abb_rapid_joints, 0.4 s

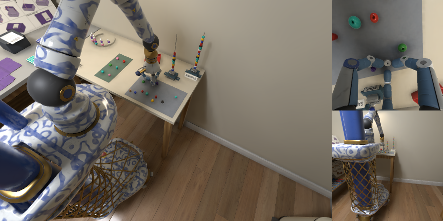R joints -4 48 -15 110 26 25 -73, 487 -62 793, 0 0 -100, 74 68 0, 20, tips 0 -18 132, 16 9 132, -16 9 132. Torso joints 561. Base. Camera -61 -405 1479, 50 21 -84, 47 -88 6
MoveAbsJ [-3.9,47.6,-15.0,110.3,26.5,25.2,-73.0], vmax, fine, tool0;
g_MoveTo 20.5;
Set_thumb [0.0,-18.0,132.3];
Set_index [16.0,9.3,132.1];
Set_middle [-15.9,8.8,132.3];
Set_torso [561.4];
Set_base [0.0,0.0,0.0];

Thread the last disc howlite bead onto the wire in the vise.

MoveAbsJ [-3.2,49.1,-14.0,109.9,26.9,23.8,-73.4], vmax, fine, tool0;
g_MoveTo 20.2;
Set_thumb [0.0,-17.0,132.2];
Set_index [15.4,9.1,132.1];
Set_middle [-15.7,8.9,132.2];
Set_base [-0.1,0.0,0.0];
